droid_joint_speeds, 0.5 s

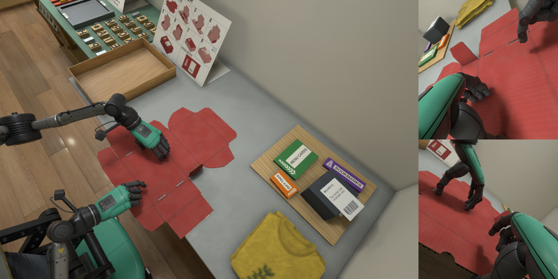R joints 4 29 -50 134 -40 -73 59, 398 -53 27, 46 0 -89, 89 0 46, 50, tips 15 2 123, 15 89 124, 6 44 75, -10 40 66, -22 39 60. L joints 44 24 -36 90 60 -76 -35, 528 51 17, 1 -1 -100, -35 94 -1, 71, tips 15 -3 124, 21 -87 125, 4 -89 125, -12 -90 122, -28 -92 108. Torso joints 228. Base. Camera 422 -355 734, 37 37 -85, 76 -65 4

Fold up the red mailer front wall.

[0.37, -0.22, 0.22, -0.06, 0.58, -0.30, -0.40, 0.65, -0.003, 0.004, -0.002, 0.000, 0.000, 0.000, 0.000, 0.000, 0.000, 0.000, 0.000, 0.000, 0.000, 0.000, 0.000, 0.00, 0.00, 0.00, 0.00, 0.00, 0.00, 0.00, 0.29, 0.000, 0.002, 0.000, 0.000, 0.000, 0.000, 0.001, -0.002, -0.001, 0.000, 0.000, 0.000, 0.000, 0.000, 0.000, 0.000, 0.000, 0.000, 0.000]
